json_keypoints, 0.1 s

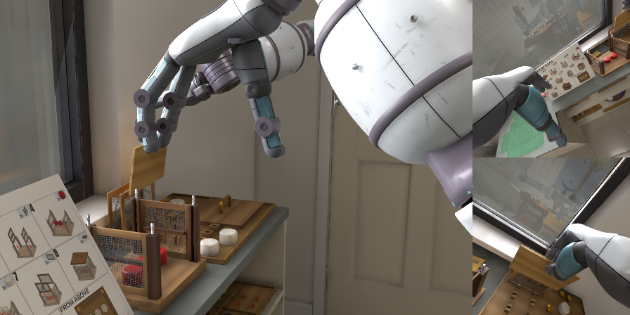R 859 -103 254, 30 0 -95, 95 -2 30, 2, tips 21 45 153, 34 67 155, 8 68 154. L 459 546 411, 0 1 -100, -100 2 0, 119, tips 21 14 152, 30 -130 154, 6 -130 154. Base. Camera 230 1171 543, 30 -93 -23, -95 -31 0
{"right": {"points": [822.9, -102.5, 368.9, 848.9, -102.7, 251.2, 869.6, -103.2, 257.8], "thumb": [21.2, 45.3, 152.9], "index": [33.9, 67.0, 154.7], "middle": [8.5, 67.9, 154.1]}, "left": {"points": [459.4, 544.8, 530.8, 389.8, 547.3, 410.9, 528.8, 544.1, 410.7], "thumb": [21.4, 13.5, 151.9], "index": [29.9, -129.6, 153.6], "middle": [5.8, -130.1, 154.5]}, "base": [0.0, 0.0, 0.000]}

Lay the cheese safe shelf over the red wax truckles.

{"right": {"points": [810.2, -60.5, 408.0, 838.9, -61.3, 291.1, 857.9, -61.8, 297.5], "thumb": [22.5, 54.7, 150.0], "index": [32.7, 62.6, 153.1], "middle": [8.2, 63.7, 152.2]}, "left": {"points": [459.6, 545.4, 530.4, 390.0, 547.8, 410.4, 528.9, 544.6, 410.3]}, "base": [0.0, 0.1, 0.000]}
